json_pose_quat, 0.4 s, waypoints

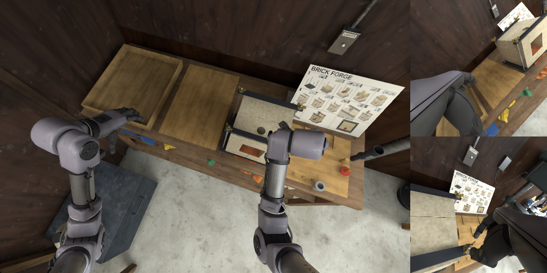R 428 -342 316, 0 0 -100, 49 -87 0, 9, tips 16 29 124, 22 63 125, 5 44 73, -11 40 65, -27 38 58. L 451 271 361, 0 0 -100, -86 50 0, 96, tips 15 25 117, 27 -118 116, 5 -119 117, -17 -119 114, -42 -113 95. Base. Head 0 68. Camera 216 0 934, 37 0 -93, 0 -100 0
{"right": {"position": [0.428, -0.342, 0.316], "rotation": [0.001, 0.967, 0.255, 0.001], "gripper": 0.009, "thumb": [0.016, 0.029, 0.124], "index": [0.022, 0.063, 0.125], "middle": [0.005, 0.044, 0.073], "ring": [-0.011, 0.040, 0.065], "little": [-0.027, 0.038, 0.058]}, "left": {"position": [0.451, 0.271, 0.361], "rotation": [0.002, -0.499, 0.867, 0.001], "gripper": 0.096, "thumb": [0.015, 0.025, 0.117], "index": [0.027, -0.118, 0.116], "middle": [0.005, -0.119, 0.117], "ring": [-0.017, -0.119, 0.114], "little": [-0.042, -0.113, 0.095]}, "base": [0.000, 0.000, 0.000], "head": [-0.001, 1.195]}

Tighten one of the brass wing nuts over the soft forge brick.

{"right": {"position": [0.427, -0.343, 0.316], "rotation": [0.002, 0.794, 0.608, -0.001], "gripper": 0.007, "thumb": [0.015, 0.029, 0.125], "index": [0.022, 0.063, 0.126], "middle": [0.005, 0.044, 0.074], "ring": [-0.011, 0.040, 0.066], "little": [-0.027, 0.037, 0.060]}, "left": {"position": [0.450, 0.270, 0.361], "rotation": [0.001, -0.501, 0.865, 0.001], "index": [0.028, -0.119, 0.116], "middle": [0.005, -0.120, 0.118], "little": [-0.042, -0.114, 0.094]}, "base": [0.000, -0.001, 0.000]}
